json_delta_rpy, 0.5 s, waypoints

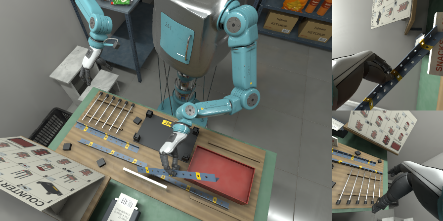R 484 -124 1097, -6 8 -99, 99 -10 -7, 96, tips 15 -12 123, 21 106 124, 4 106 125. L 555 393 1053, 47 68 -56, -85 18 -49, 0, tips 16 -41 124, 23 -53 125, 4 -51 125. Base. Camera 695 504 1785, -36 -36 -86, -70 72 -1

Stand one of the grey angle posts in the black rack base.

{"right": {"position": {"x": -0.3, "y": -0.1, "z": 0.0}}, "left": {"position": {"x": -61.6, "y": -24.2, "z": 54.8}, "rotation": {"roll": 26.7, "pitch": 3.9, "yaw": 21.4}, "thumb": {"thumb_x": 3.3, "thumb_y": -23.2, "thumb_z": -10.2}, "index": {"index_x": -2.3, "index_y": 11.7, "index_z": -5.0}, "middle": {"middle_x": 0.7, "middle_y": 10.3, "middle_z": -5.6}}}
